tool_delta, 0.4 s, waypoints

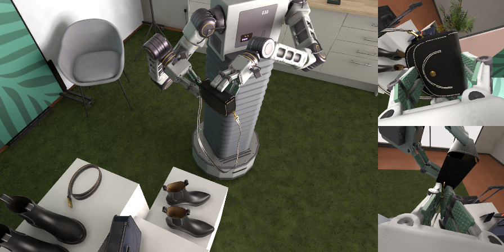R 26 612 688, 70 51 -50, -64 13 -76, 10. L 100 577 626, -66 40 -63, -29 -91 -28, 94. Camera 1021, -2 77 64, 100 2 0

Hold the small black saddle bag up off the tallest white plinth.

R498505500496499493490 L500502499503501500491
